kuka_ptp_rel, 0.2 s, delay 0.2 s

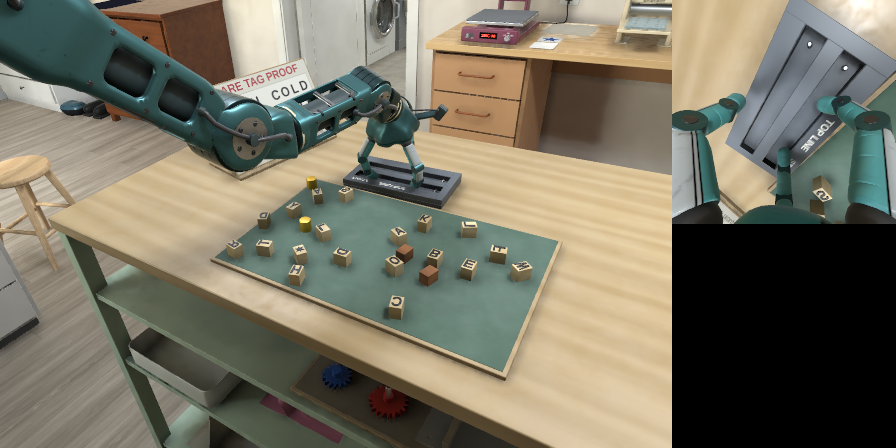R joints 13 39 53 19 -39 157, 709 -108 39, 28 0 -96, -96 -3 -28, 91, tips 0 -58 153, 45 26 152, -44 25 152. Torso joints 733. Base. Camera -91 -481 494, 69 46 -55, 52 -85 -6

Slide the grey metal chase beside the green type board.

PTP_REL {A1 0.08, A2 -0.39, A3 1.09, A4 -0.89, A5 -1.69, A6 1.21}
GRIP(117.8)
SET_index({index_x 2.1, index_y 1.6, index_z -0.9})
SET_middle({middle_x -3.1, middle_y 1.0, middle_z -0.6})
